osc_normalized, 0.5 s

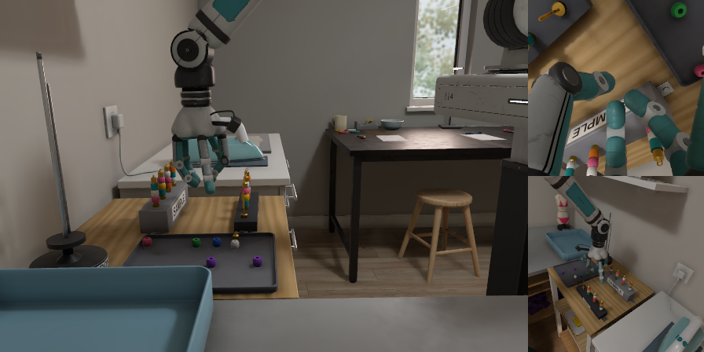R 646 -135 111, -1 0 -100, 98 -18 -1, 15, tips 0 -15 145, 109 -36 133, 9 12 146, -9 13 146, -110 -36 132. Base. Camera 632 669 313, -14 -96 -24, -99 15 -2

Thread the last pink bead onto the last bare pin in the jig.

[0.590, 0.372, -0.193, 0.006, -0.004, -0.059, 0.79, 0.000, -0.025, 0.013, 0.019, -0.002, -0.008, 0.012, 0.016, 0.012, -0.014, 0.018, 0.012, -0.025, -0.006, -0.014, 0.000, 0.000, 0.000]
